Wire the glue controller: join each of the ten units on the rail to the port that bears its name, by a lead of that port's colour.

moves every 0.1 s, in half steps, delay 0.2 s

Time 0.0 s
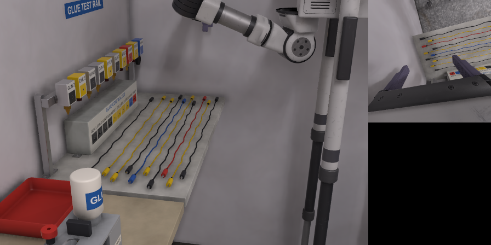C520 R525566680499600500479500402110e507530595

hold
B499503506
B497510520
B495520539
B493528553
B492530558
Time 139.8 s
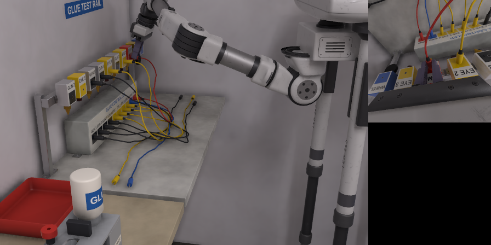C520 R455589657465593505478497402013e507556571

hold
R502500500500500500510
R502500500500500498508
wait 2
R502500500500500500500
hold
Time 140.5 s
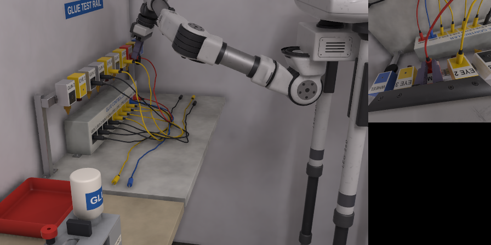C520 R455589657465594505478497402019e507556571

R506490498
R518474495
R528466501500508500500
R531478516500520500500
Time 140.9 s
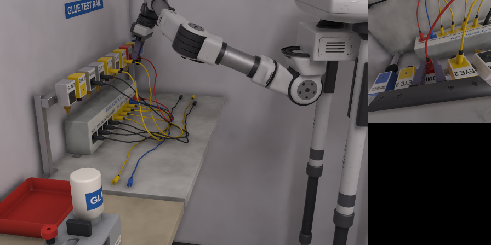C520 R456587656465594505478497402021e507555571

R538492534500534502500e500498500
R549502553502546502500e498504506
R561508563502554502500e495510514
R569518568500556500500e493520520
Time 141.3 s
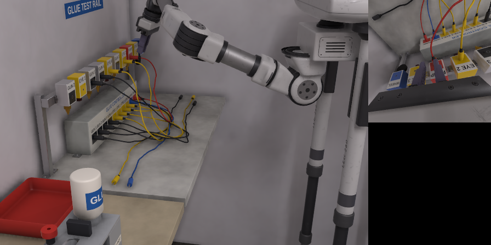C520 R465584662466593513458497409021e507554571

R573528566500558500500e491524520
R577540562502558500500
R577552554502558502500
R576564548502558502500
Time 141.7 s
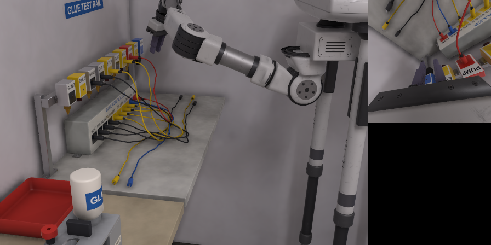C520 R477588674473593524430497429021e505559575

R572576542502556500500
R568588534502556500500e486558505
R561598529502558500500e488560505
R549606525502558500500
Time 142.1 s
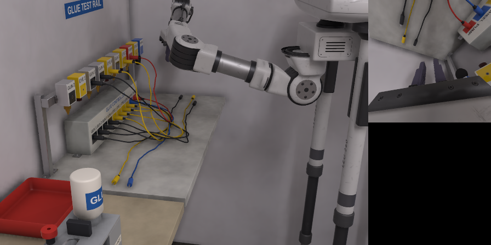C520 R492602684484593533408498462021e502570577

R533606526500554500500
R513598527500548500500
R494578530502540500500e499550522
R483558527502530500500e501534522
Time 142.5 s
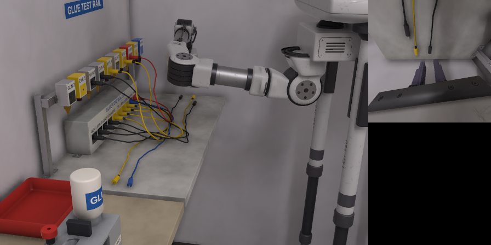C520 R501623689498593537400498501021e500585579

R483534523502518502500e501522522
R491516518500508502500e501514518
R497504510e501504510
Re500498504
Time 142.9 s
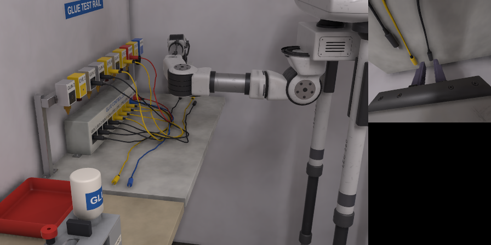C520 R498633694505593537402498519021e501590583

hold
hold
R500516502
R502530502500502500500
